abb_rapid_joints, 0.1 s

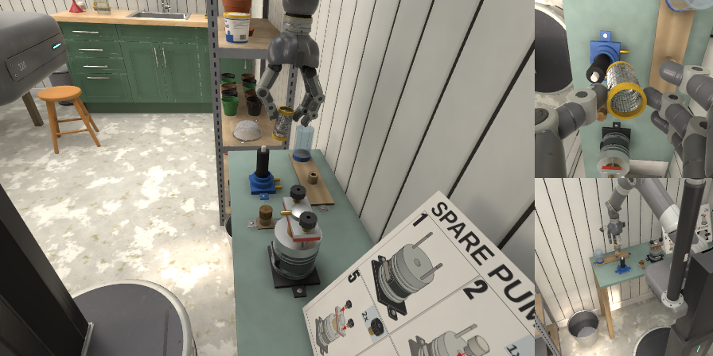R joints -23 42 -12 100 1 48 -4, 594 135 214, -4 1 -100, 100 -9 -4, 34, tips 0 -28 176, 30 44 179, 0 29 179, -30 44 179. Torso joints 924. Base. Camera 394 -486 481, 21 78 -59, 97 -22 6
MoveAbsJ [-22.9,42.0,-12.0,100.2,1.2,48.0,-4.2], vmax, fine, tool0;
g_MoveTo 34.2;
Set_thumb [0.0,-28.5,175.7];
Set_index [30.3,44.2,178.5];
Set_middle [0.0,29.0,179.3];
Set_ring [-30.3,44.2,178.5];
Set_torso [924.0];
Set_base [0.0,0.0,0.0];

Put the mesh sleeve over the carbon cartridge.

MoveAbsJ [-22.5,40.0,-11.5,106.0,2.2,45.2,-4.4], vmax, fine, tool0;
g_MoveTo 19.7;
Set_thumb [0.0,-14.9,171.4];
Set_index [30.3,43.9,178.5];
Set_middle [0.0,11.4,174.3];
Set_ring [-30.3,43.9,178.5];
Set_base [0.1,0.0,0.0];
